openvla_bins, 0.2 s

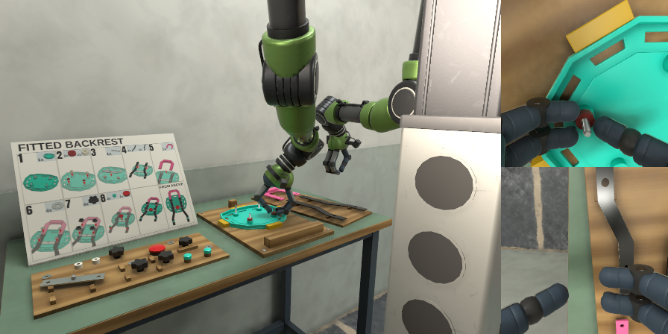R 312 22 1138, 4 97 23, -73 18 -66, 24, tips 0 -21 129, 12 20 131, -12 20 131. L 72 142 977, -11 98 19, -99 -10 -3, 11, tips 0 16 129, 12 -12 131, -12 -12 130. Base. Camera 355, 0 -98 -19

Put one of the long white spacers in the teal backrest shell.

128 128 128 128 128 128 49 128 128 128 128 128 128 128 128 128 128 128 128 128 128 128 35 128 128 128 128 127 128 128 127 128 128 128 128
